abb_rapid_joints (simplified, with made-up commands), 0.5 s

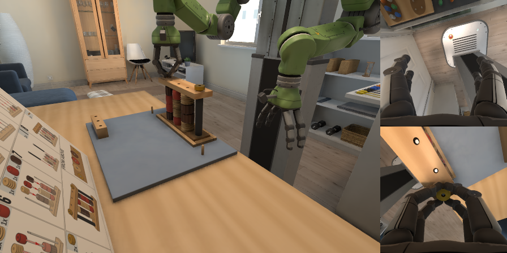R joints -15 -39 64 91 111 158 157, 358 -124 962, 0 0 -100, 86 -51 0, 0, tips 19 -8 146, 18 7 145, -18 8 146, -18 -9 146. L joints -2 -45 -11 138 30 -99 108, 141 196 808, 0 0 -100, -26 -97 -1, 126, tips 18 74 147, 18 -74 147, -18 -74 147, -18 74 147. Torso joints 793. Base. Camera 665 528 1095, -47 -77 -43, -85 52 0
T_ROB_R: MoveAbsJ [-14.9,-38.7,63.5,91.5,111.3,157.8,156.6], v10, fine, tool0;
T_ROB_R: g_MoveTo 0.0;
T_ROB_R: Set_thumb [18.8,-8.4,145.9];
T_ROB_R: Set_index [18.4,7.1,145.4];
T_ROB_R: Set_middle [-18.4,8.2,145.8];
T_ROB_R: Set_ring [-18.4,-8.6,145.6];
T_ROB_L: MoveAbsJ [-2.4,-45.0,-10.5,137.9,30.1,-99.0,107.8], v10, fine, tool0;
T_ROB_L: g_MoveTo 126.1;
T_ROB_L: Set_thumb [18.4,74.0,146.6];
T_ROB_L: Set_index [18.4,-74.1,146.5];
T_ROB_L: Set_middle [-18.4,-74.1,146.5];
T_ROB_L: Set_ring [-18.4,74.1,146.5];
Set_torso [793.1];
Set_base [0.0,0.0,0.0];

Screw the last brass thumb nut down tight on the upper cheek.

T_ROB_R: MoveAbsJ [-14.8,-38.5,63.3,91.7,110.6,158.6,165.4], v10, fine, tool0;
T_ROB_R: Set_thumb [18.8,-6.9,145.4];
T_ROB_R: Set_index [18.4,5.6,144.9];
T_ROB_R: Set_middle [-18.4,5.6,145.0];
T_ROB_R: Set_ring [-18.4,-7.1,144.9];
T_ROB_L: MoveAbsJ [-2.3,-45.0,-10.5,137.9,30.1,-99.0,107.8], v10, fine, tool0;
